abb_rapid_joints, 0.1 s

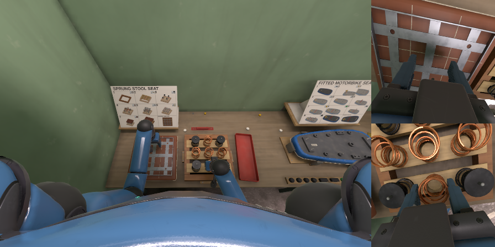R joints -21 -28 120 -7 -74 21, 326 -152 127, 34 0 -94, 1 -100 0, 54. L joints -2 1 99 0 -101 3, 444 201 138, 0 0 -100, 1 -100 0, 64. Torso joints 816. Base. Head 0 58. Camera 99 0 947, 53 0 -85, 0 -100 0
T_ROB_R: MoveAbsJ [-20.6,-27.9,120.1,-7.2,-73.8,21.2], vmax, fine, tool0;
T_ROB_R: g_MoveTo 53.9;
T_ROB_L: MoveAbsJ [-2.4,1.4,99.5,0.0,-101.0,2.8], vmax, fine, tool0;
T_ROB_L: g_MoveTo 64.2;
Set_torso [815.7];
Set_base [0.0,0.0,0.0];
Set_head [0.1,58.0];

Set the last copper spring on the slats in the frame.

T_ROB_R: MoveAbsJ [-20.6,-27.7,117.9,-7.3,-71.6,21.5], vmax, fine, tool0;
T_ROB_R: g_MoveTo 43.9;
